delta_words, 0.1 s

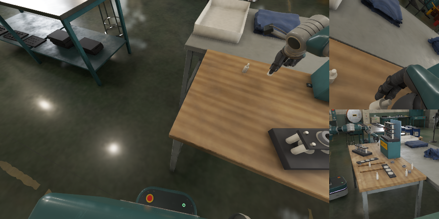R 466 411 476, 1 100 -1, 71 0 71, 12, tips 15 32 124, 25 59 126, 6 59 125, -9 40 58, -21 40 53. Base. Camera 503, 0 84 55, 100 0 0

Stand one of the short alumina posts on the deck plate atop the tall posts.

R left 6 up 15 near 55 ccw 9 tipleft 1 close 12t501514496i498492497m500494497r499501499l500500500 B500500500
